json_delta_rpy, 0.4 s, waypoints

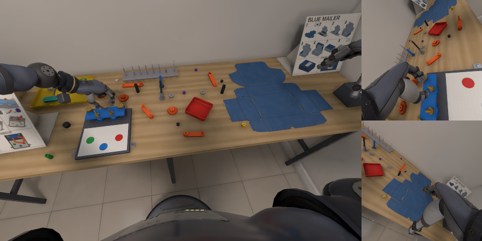R 379 -479 1129, 0 0 -100, 100 0 0, 96, tips 15 -12 123, 21 106 124, 4 106 125, -13 107 122, -28 104 102. L 569 252 914, 0 0 -100, -51 86 0, 28, tips 15 -25 125, 24 -68 125, 6 -68 125, -10 -40 66, -21 -39 60. Base. Camera 121 -10 1396, 55 -8 -83, -14 -99 0

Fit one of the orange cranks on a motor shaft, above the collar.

{"right": {"position": {"x": 0.0, "y": 0.1, "z": 0.0}, "thumb": {"thumb_x": 0.0, "thumb_y": 0.1, "thumb_z": 0.0}}, "left": {"position": {"x": 15.9, "y": -140.7, "z": -28.0}, "rotation": {"roll": 0.1, "pitch": 0.3, "yaw": -23.3}, "grip": 0.33, "thumb": {"thumb_x": 0.0, "thumb_y": 2.0, "thumb_z": 0.0}, "index": {"index_x": 0.0, "index_y": -2.0, "index_z": 0.0}, "middle": {"middle_x": 0.0, "middle_y": -2.0, "middle_z": 0.0}, "ring": {"ring_x": 0.0, "ring_y": -0.1, "ring_z": 0.1}, "little": {"little_x": 0.2, "little_y": 0.0, "little_z": 0.0}}}
